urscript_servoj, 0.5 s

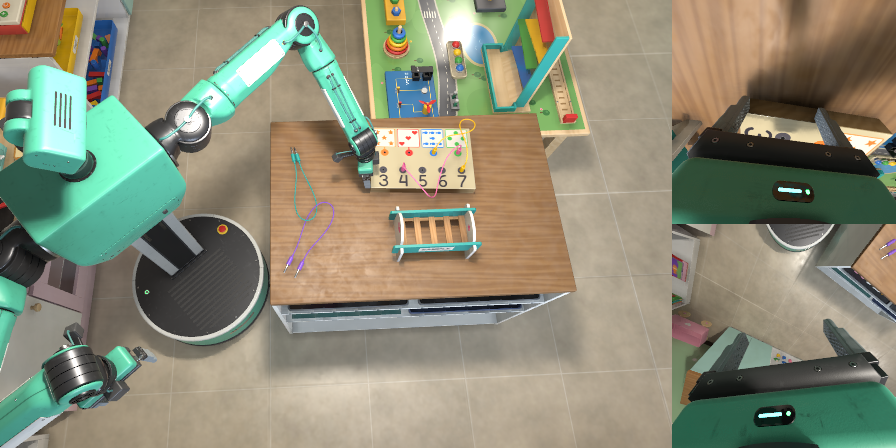R joints 97 45 -64 116 -70 115 -103, 457 -204 486, 0 0 -100, 0 100 0, 110. L joints 69 99 -111 101 75 -44 56, 327 669 41, 10 10 -99, -72 70 0, 96. Torso joints 705. Base. Camera 770 72 1491, -24 25 -94, 69 72 1
servoj([1.6977, 0.7930, -1.1142, 2.0298, -1.2222, 2.0102, -1.8056]) # right
rq_move(0) # right
servoj([1.2047, 1.7217, -1.9356, 1.7682, 1.3092, -0.7623, 0.9855]) # left
rq_move(32) # left
set_torso([0.705])
set_base([0.000, 0.000, 0.0000])

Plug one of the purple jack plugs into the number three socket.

servoj([1.6982, 0.7943, -1.1134, 2.0319, -1.2208, 2.0101, -1.8043]) # right
servoj([1.1997, 1.7437, -1.9278, 1.8124, 1.2675, -0.7692, 1.0216]) # left
rq_move(115) # left
set_base([0.000, 0.000, -0.0002])
